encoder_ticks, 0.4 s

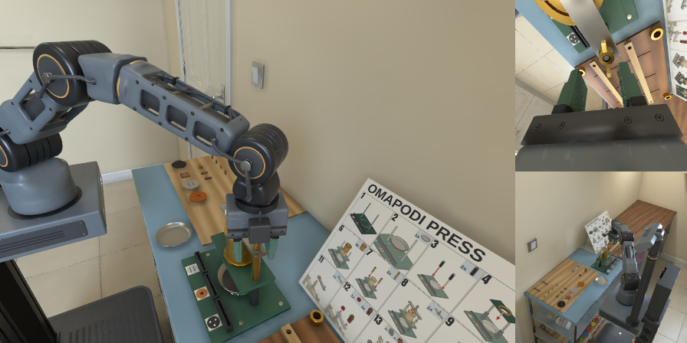R joints 51 48 60 0 71 -121, 426 -460 203, 0 0 -100, 94 -35 0, 46. Torso joints 539. Base. Camera 251 -761 557, 44 75 -49, 88 -48 5
2634,2598,2735,2049,2860,668,46,539,0,0,2048

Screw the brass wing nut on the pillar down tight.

2648,2516,2879,2048,2797,655,46,539,0,0,2048
